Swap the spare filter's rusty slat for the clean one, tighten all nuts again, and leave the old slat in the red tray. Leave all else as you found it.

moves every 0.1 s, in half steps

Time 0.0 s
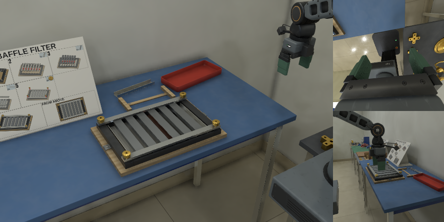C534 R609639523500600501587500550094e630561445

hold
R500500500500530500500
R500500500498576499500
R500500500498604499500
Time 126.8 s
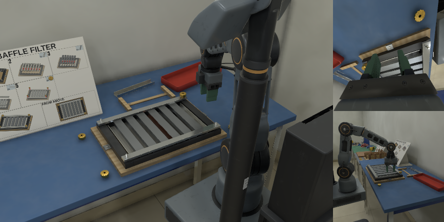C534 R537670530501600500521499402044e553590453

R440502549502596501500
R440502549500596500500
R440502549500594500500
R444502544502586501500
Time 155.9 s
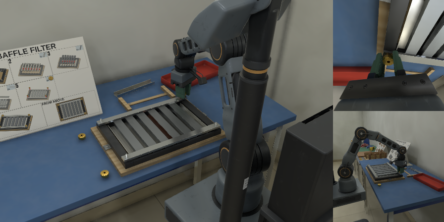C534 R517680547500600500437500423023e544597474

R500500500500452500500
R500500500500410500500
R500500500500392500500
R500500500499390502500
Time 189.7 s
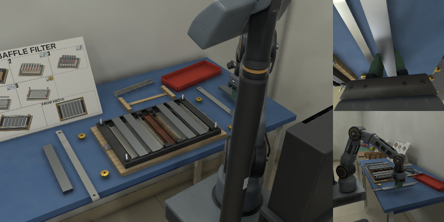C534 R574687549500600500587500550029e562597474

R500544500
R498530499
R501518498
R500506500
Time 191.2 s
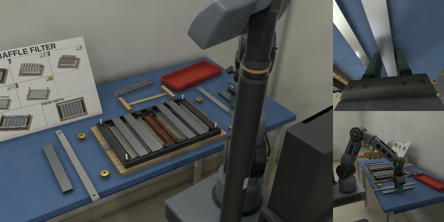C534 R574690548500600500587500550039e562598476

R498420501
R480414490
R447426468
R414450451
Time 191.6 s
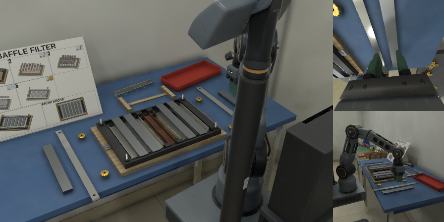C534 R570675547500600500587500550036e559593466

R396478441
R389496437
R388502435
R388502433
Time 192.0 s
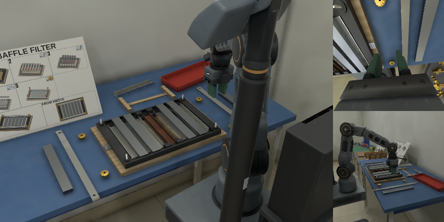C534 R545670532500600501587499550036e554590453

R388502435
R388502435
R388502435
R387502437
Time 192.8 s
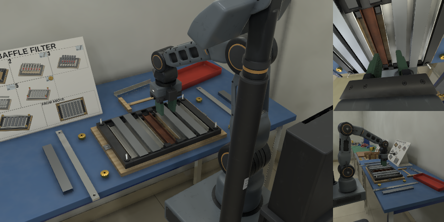C534 R497672505501600501587499550036e550590447

R468548482
R493544496
R500528500
R500512500
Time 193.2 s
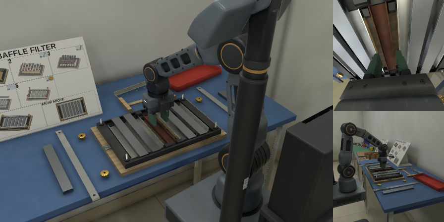C534 R493680503500600500587499550036e546590451

R500504500
hold
hold
R500514500
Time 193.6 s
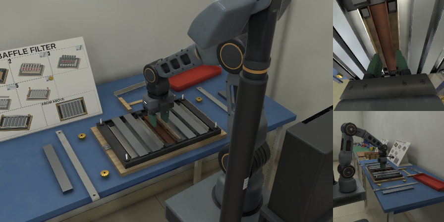C534 R493681503500600500587500550036e546590451

R500528500
R500530500
R501526498
R500514500
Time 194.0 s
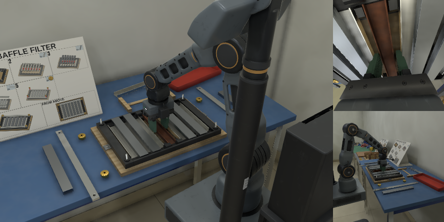C534 R493687502500600500587500550036e544591453

R500504500
hold
R500500500500500500464
hold
hold
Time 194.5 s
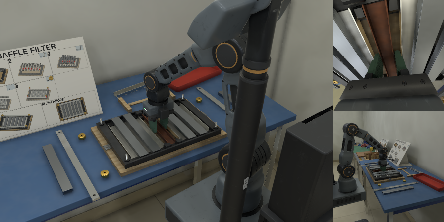C534 R493687503500600500587500550030e544591453

hold
hold
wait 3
R500490500
R500480500
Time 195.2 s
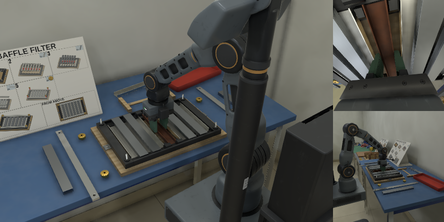C534 R493687503500600500587500550029e544591453

R500468500
R501458502
R505442512500504500500
R511432526500512500500
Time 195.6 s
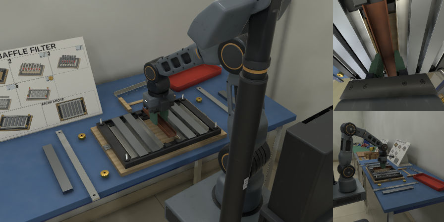C534 R493677503500600501587500549029e547590450

R527454558500528500500
R545484592500542500500
R552498608500548500500
R554500609500548500500
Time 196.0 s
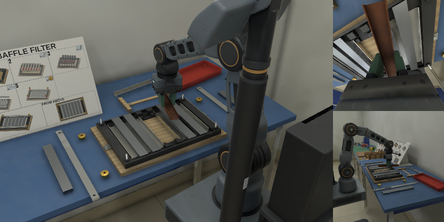C534 R502671521500600500597500523029e546591455

R555502607501548498500
R554502609501550498500
R554502609502550499500
R554502609502550501500
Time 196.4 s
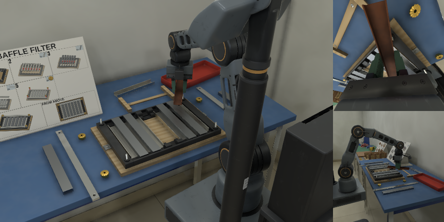C534 R514671544500600500599500486029e544595470

R554502611502550501500
R554502611502550499500
R554502611501548498500
R554502609500548500500
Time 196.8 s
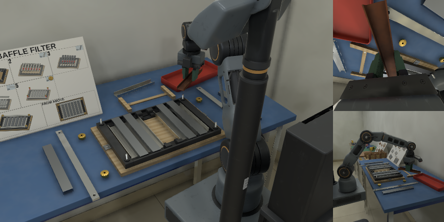C534 R526671568500600499587500451029e545605487

R552506608502548501500
R547512599502546499500
R535530574501534498500
R522546548501520498500
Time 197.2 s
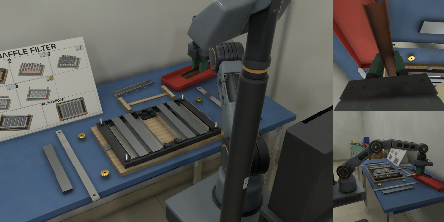C534 R536674588500600499567500426029e548622505

R510544524502510501500
R504532507502504501500
R500516500
R498506499
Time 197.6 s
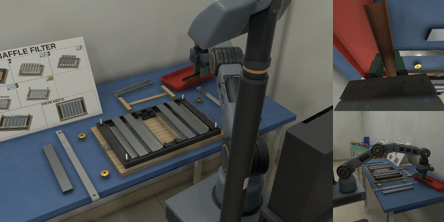C534 R538681591500600500564500423029e548626507

hold
hold
B504500500
B517500500
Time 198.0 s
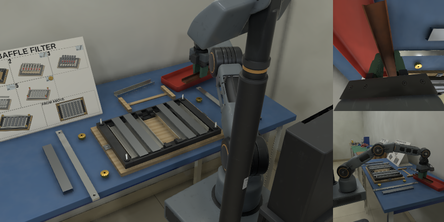C534 R537681592500600500564500423029e548626508

B531500500
B537500501
B533500501
B520500501
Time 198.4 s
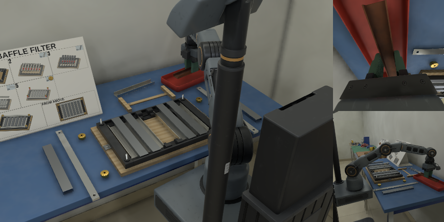C534 R528681604500600500564500423029e540626519

hold
hold
hold
hold
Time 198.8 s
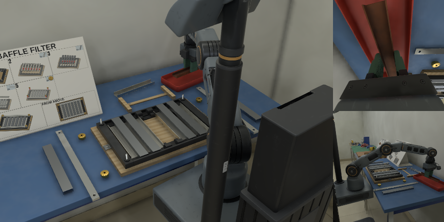C534 R528681604500600500564500423029e539626520

hold
R500502500
R502518501
R502534499
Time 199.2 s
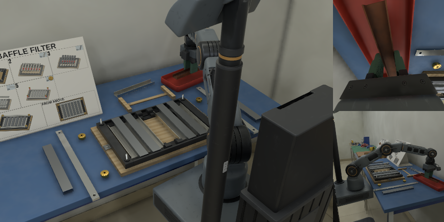C534 R528683604500600500564500423029e539626521

R502540499
R500536500
R500528500
R500518500
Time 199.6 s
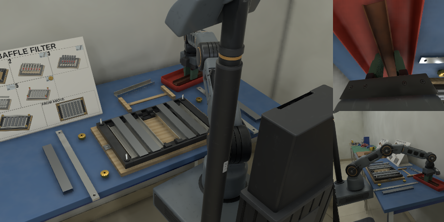C534 R528691604500600500564500423029e539627521

R500508500
hold
hold
R500502500500500500510
R500502500500500500509
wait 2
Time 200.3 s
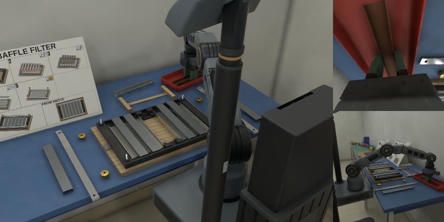C534 R528692604500600500564500423034e539627521

hold
hold
R500494500
R500482500
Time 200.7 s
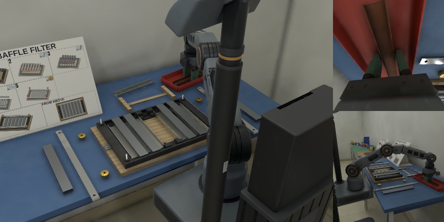C534 R528691604500600500564500423038e539627521

R500468500
R500456500
R498440499500498500504
R496420499500494500500
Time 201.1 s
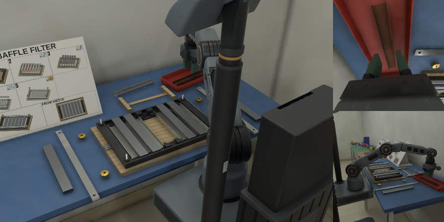C534 R528679604500600500565500424038e539625520

R482424497500470500500
R462454493500432500500
R449484490500408500500
R444496486500400500500
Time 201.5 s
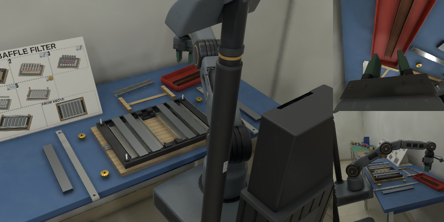C534 R521671603500600501591500458042e536624519

R446500487500400500500
R445502488500400500500
R445502488498400501500
R446500487498400501500
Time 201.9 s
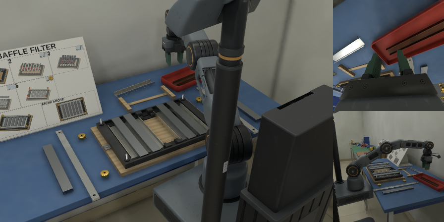C534 R507671600500600500591500541042e530625518

R445500488500400500500
R443498488502400501500
R445500488499400502500
R446500487499400502500
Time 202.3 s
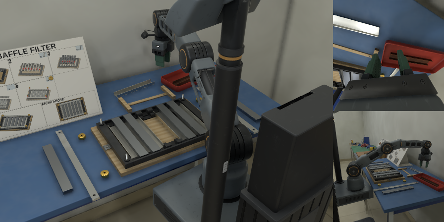C534 R495671597500600500537500593042e525626518

R446500487500400500500
R445498488500402500500
R447500489500406500500
R451502490499412502500
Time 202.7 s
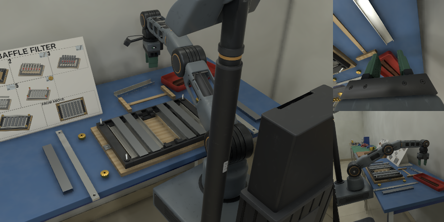C534 R483671594500600500466500594042e519630518

R461508491499428502500
R474520495500452500500
R488524497500476500500
R496518499
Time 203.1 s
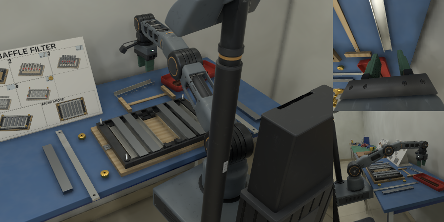C534 R479674593500600500439500579042e516632518

R500508500
R500502500500500500500
hold
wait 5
R490506491
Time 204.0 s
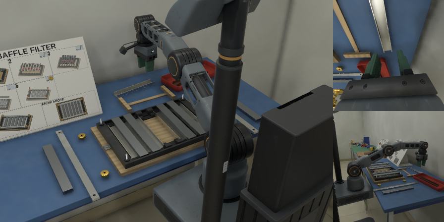C534 R479675593500600500439500579042e516632518

R477514477
R463522462
R454526456500502500500
R454532456
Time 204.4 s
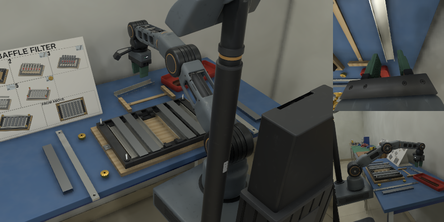C534 R471680586500600500439500579042e513627513

R464534465
R481528480
R492522491
R499512498
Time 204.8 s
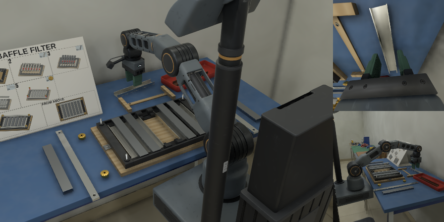C534 R466686581500600500439500579042e511625511

hold
hold
R499512502
R499526502
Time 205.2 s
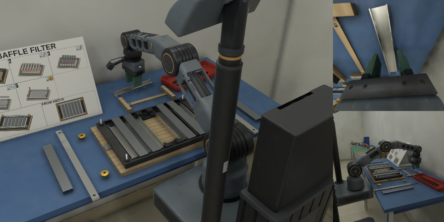C534 R466687581500600500439500579042e511626511

R500530500
R502524499
hold
R500504500
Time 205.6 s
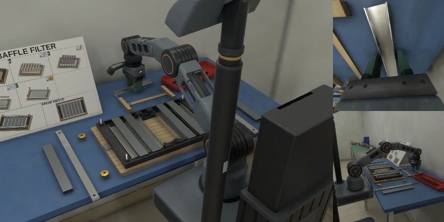C534 R466692581500600500439500579042e511627511

hold
R500500500500500500460
R500498500500500500460
R500498500500500500460
R500500500
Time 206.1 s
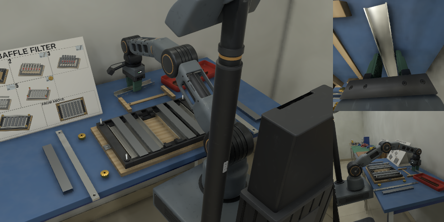C534 R466692581500600500439500579031e511627511

R500500500500500500464
hold
hold
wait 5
R500482500
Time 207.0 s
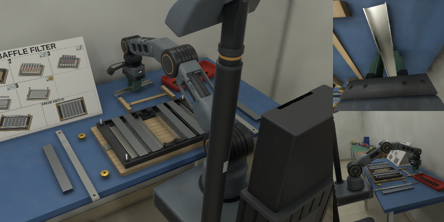C534 R466692581500600500439500579029e511627511

R500458500
R500434500
R502422494500506500500
R510424465500526500500
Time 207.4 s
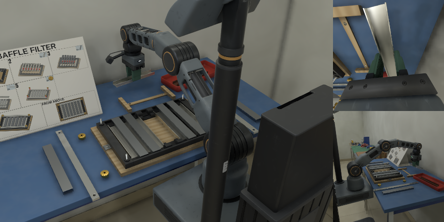C534 R466678580500600500443500582029e512624510

R520436431500550500500
R525462405501568498500
R529488392499580498500
R530500386498584499500
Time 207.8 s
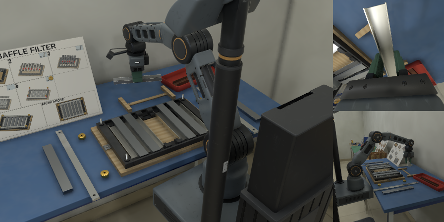C534 R472671559500600500493500600029e519605494

R532500387500584500500
R532500387500584500500
R530502386498584499500
R529500390498582499500
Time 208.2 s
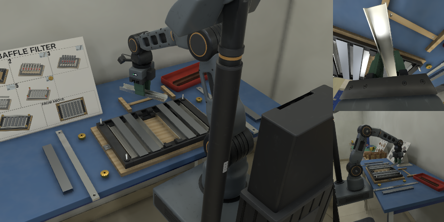C534 R478671538499600501546499589029e529594475

R527500398499576498500
R525502413498564499500
R520504431498552499500
R512510458498534499500
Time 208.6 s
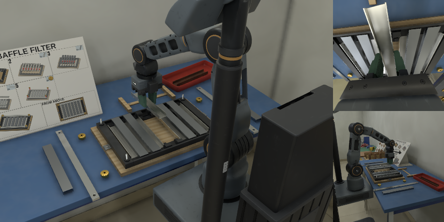C534 R483671518500600501583500556029e539590462

R505516481498516499500
R502512494
hold
hold
R500500500
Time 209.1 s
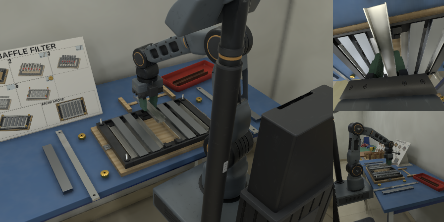C534 R484674516500600500587500550029e539590462

B499500500
B491500500
R500500500 B477500501
B466500501
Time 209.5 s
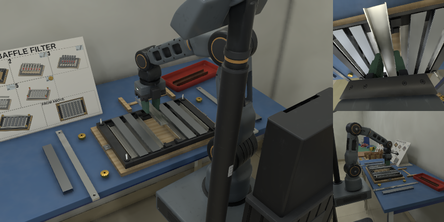C534 R487674510500600500587500550029e542590458

B465500500
B474500500
hold
hold
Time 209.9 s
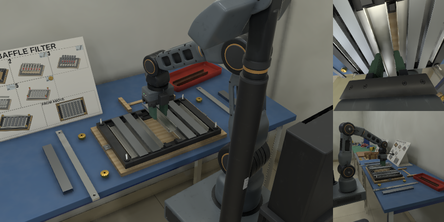C534 R492674503500600500586500550029e548590449

hold
hold
hold
hold
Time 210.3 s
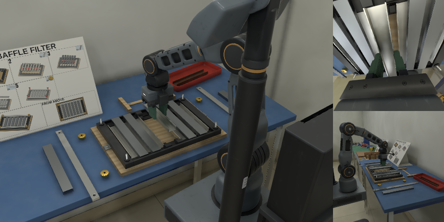C534 R492674503500600500587500550029e548590449

R502510501502500501500
R502522499
R500528500503500503500
R500530500
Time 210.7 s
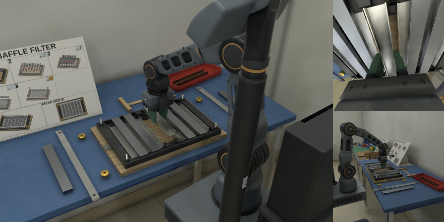C534 R492679503498600502586500550029e547590450

R500528500503500503500
R500526500504500501500
R500524500504500501500
R500522500504500501500
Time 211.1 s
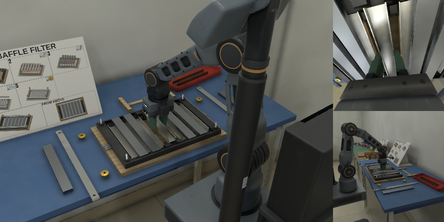C534 R492685503497600504587500550029e546590451

R504514495
R507506491500500500500
R506508493494500498500
R504514495489498495500
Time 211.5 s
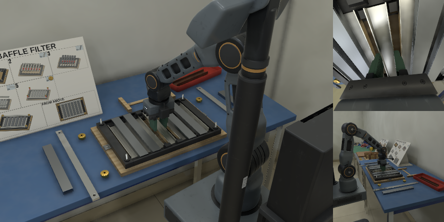C534 R492686503498600502587501549029e545590452

R504512495491498493500
hold
R504504495
hold
hold
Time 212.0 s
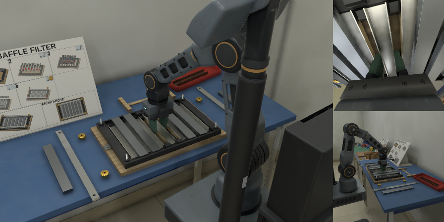C534 R492687503499600500587500550029e544591453

R504504495498498499510
R504504495498498499508
hold
hold
